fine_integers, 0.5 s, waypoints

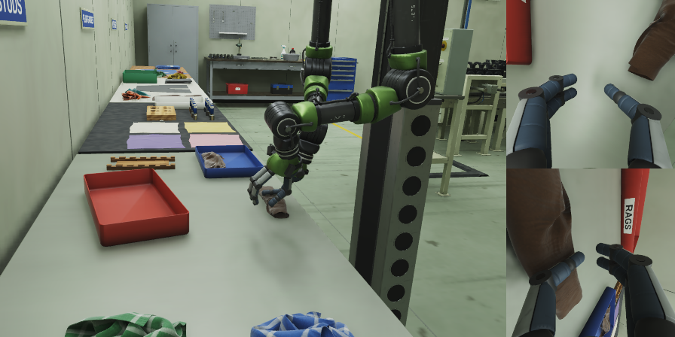R 307 -15 864, 84 -1 -55, 55 0 84, 16, tips 0 -17 146, 12 16 147, -12 16 147. L 352 172 897, 38 -18 -91, -91 -24 -33, 40, tips 0 29 146, 12 -28 147, -12 -28 147. Base. Camera 637 1257 1316, -22 -93 -29, -98 21 4
30696,-1470,86416,16243,16160,8731,1639,0,-1750,14561,1152,1622,14656,-1151,1576,14673,35229,17217,89663,-23087,18747,-6389,3969,0,2902,14557,1152,-2787,14675,-1151,-2768,14686,0,0,0

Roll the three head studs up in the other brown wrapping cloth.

30307,-1472,86069,16244,16161,8724,1707,0,-1847,14571,1151,1588,14668,-1151,1610,14684,35215,17227,89660,-23091,18749,-6389,3975,0,2894,14561,1151,-2798,14669,-1152,-2760,14677,8,-5,0
